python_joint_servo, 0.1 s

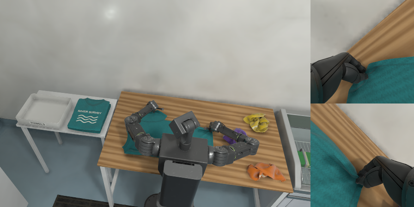R joints 62 55 -86 102 33 -54 66, 552 -250 16, 2 0 -100, 100 0 2, 0, tips 14 30 105, 19 42 106, 7 43 107, -11 39 102, -23 40 92. L joints 63 34 -76 64 42 -50 51, 679 232 20, 2 1 -100, -99 -15 -2, 0, tips 13 -33 105, 19 -43 106, 5 -40 106, -11 -38 102, -24 -40 92. Torso joints 715. Base. Camera -793 68 1651, 69 7 -72, 14 -99 3
right.servo_j([1.074, 0.954, -1.506, 1.787, 0.570, -0.946, 1.158])
right.gripper.move(0.000)
right.move_thumb(0.014, 0.030, 0.105)
right.move_index(0.019, 0.042, 0.106)
right.move_middle(0.007, 0.043, 0.107)
right.move_ring(-0.011, 0.039, 0.102)
right.move_little(-0.023, 0.040, 0.092)
left.servo_j([1.093, 0.590, -1.320, 1.113, 0.726, -0.879, 0.884])
left.gripper.move(0.000)
left.move_thumb(0.013, -0.033, 0.105)
left.move_index(0.019, -0.043, 0.106)
left.move_middle(0.005, -0.040, 0.106)
left.move_ring(-0.011, -0.038, 0.102)
left.move_little(-0.024, -0.040, 0.092)
torso.move(0.715)
base.move(0.000, 0.000, 0.000)

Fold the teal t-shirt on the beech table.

right.servo_j([1.098, 0.967, -1.527, 1.813, 0.562, -0.953, 1.179])
right.move_thumb(0.017, 0.064, 0.087)
right.move_index(0.015, 0.024, 0.097)
right.move_middle(0.004, 0.032, 0.100)
right.move_ring(-0.011, 0.038, 0.102)
right.move_little(-0.023, 0.041, 0.092)
left.servo_j([1.116, 0.635, -1.342, 1.189, 0.733, -0.896, 0.911])
left.move_thumb(0.017, -0.066, 0.086)
left.move_index(0.015, -0.023, 0.096)
left.move_middle(0.004, -0.030, 0.100)
left.move_little(-0.023, -0.040, 0.092)
